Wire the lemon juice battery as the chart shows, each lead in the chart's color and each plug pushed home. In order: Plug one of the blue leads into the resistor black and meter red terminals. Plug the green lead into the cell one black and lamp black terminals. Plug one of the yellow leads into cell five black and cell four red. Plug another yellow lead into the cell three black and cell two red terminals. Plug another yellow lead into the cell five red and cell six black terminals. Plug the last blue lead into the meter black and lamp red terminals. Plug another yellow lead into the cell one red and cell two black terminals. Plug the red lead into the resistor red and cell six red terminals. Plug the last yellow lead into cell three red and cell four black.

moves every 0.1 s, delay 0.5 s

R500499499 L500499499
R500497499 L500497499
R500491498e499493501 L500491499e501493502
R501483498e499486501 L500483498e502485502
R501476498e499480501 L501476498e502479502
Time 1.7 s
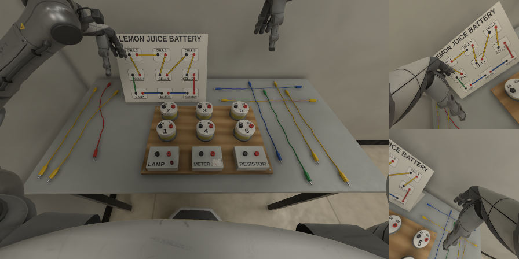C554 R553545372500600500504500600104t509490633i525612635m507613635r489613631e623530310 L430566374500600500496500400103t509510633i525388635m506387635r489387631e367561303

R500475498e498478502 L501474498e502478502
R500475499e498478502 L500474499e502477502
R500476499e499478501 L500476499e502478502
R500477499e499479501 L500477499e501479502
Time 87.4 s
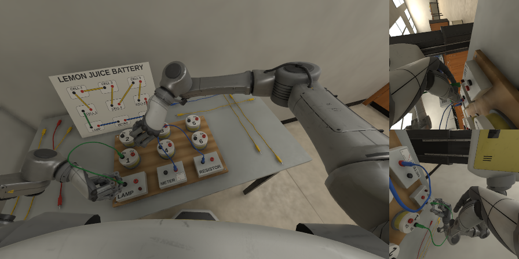C554 R451597316418556487516500401011t517532622i518570623m506547580r489544571e570561335 L434631289577550539455500589000t518458622i520437623m507451568r489454560e345547244

L500503500t505489496
L499503501t506489496
L499503502t506489496
Lt506489496
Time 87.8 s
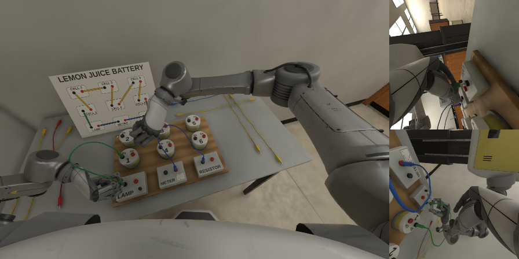C554 R451597316418556487516500401011t517532622i518570623m506547580r489544571e570561335 L434633289577550539455500589000t518458622i520437623m507451568r489454560e345549244

Lt506489496i501512494
Lt506489496
Lt506489496
Lt506489496
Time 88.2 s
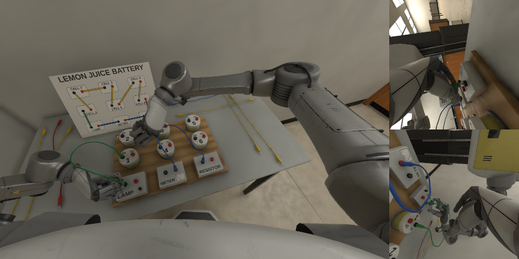C554 R451597316418556487516500401011t517532622i518570623m506547580r489544571e570561335 L433635289577550539455500589000t518458622i520437623m507451568r489454560e345550244

Lt506489496
Lt506489496
Lt506489496
Lt506489496
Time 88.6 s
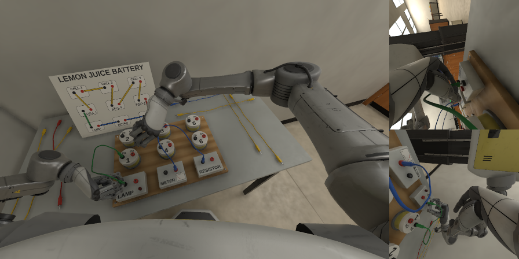C554 R451597316418556487516500401011t517532622i518570623m506547580r489544571e570561335 L433635290577550539455500589000t518458622i519437623m507451568r489454560e345551244

Lt506489496
Lt506489496
Lt506484493i503516491m500500501r500500501
Lt507475487i506525484
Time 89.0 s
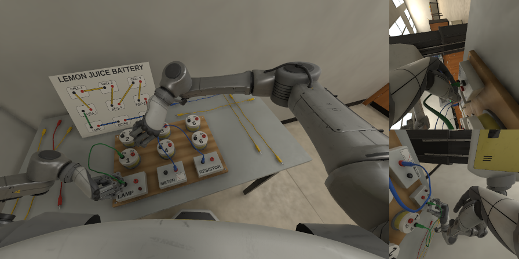C554 R451597316418556487516500401011t517532622i518570623m506547580r489544571e570561335 L433635290577550539455500589000t518458622i519437623m507451568r489454560e345551244

L501500499t507472485i506527482
L501502499t507473486
L501504499t507473486m500500499
L501506499t507473487r500500499
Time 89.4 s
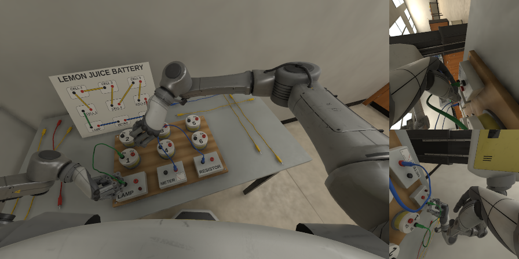C554 R451597316418556487516500401011t517532622i518570623m506547580r489544571e570561335 L433635290577550539455500589000t518458622i519437623m507451568r489454560e345551244

L501506499t507473487
L501507499
L502507499
L502508499
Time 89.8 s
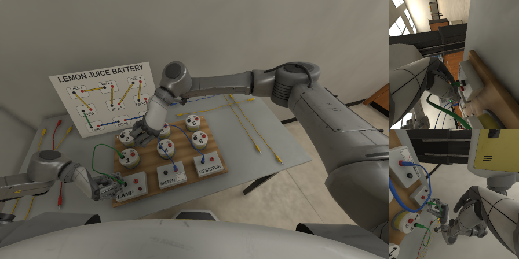C554 R451597316418556487516500401011t517532622i518570623m506547580r489544571e570561335 L433635290577550539455500589000t518457621i519437623m507451568r489454561e345552244

L502509499t503473486
Lt503472486
L501507499t503472486
Lt503472486
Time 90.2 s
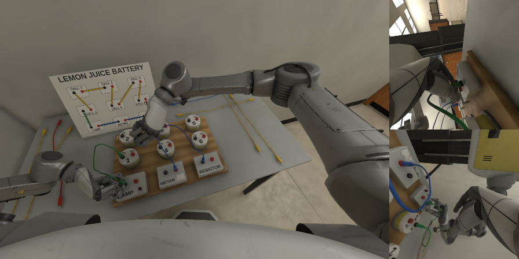C554 R451597316418556487516500401011t517532622i518570623m506547580r489544571e569561335 L433637290578550539455500589000t518457621i519437623m507451568r489454560e345554244

Lt503472486
R503499499500501500500 Lt502481492i504518491
R509501499499502498500t500504499i500496499m500500499 L501505499t500495498i501505498
R518503500497504496500t500500501i500500501m501500500 L501504499t500501500i500501500
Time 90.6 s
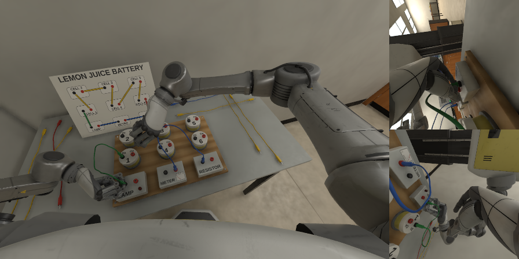C554 R451597316418556487516500401011t517532622i518570623m506547580r489544571e569561335 L433638290578550539455500589000t518458621i519437622m507451568r489454560e345555244

R532505501496507493500t500499500i500500501 L500503499i500499500
R543506502494509491500t500499500m500500501 L500500499
R550506501493510489500i500499500 L500496498t500500499i500500499
R552506501493511488500 L498494497t500503499i500498499
R551505501493511488500 L493490494t499507500i500495500m500501505r500502504
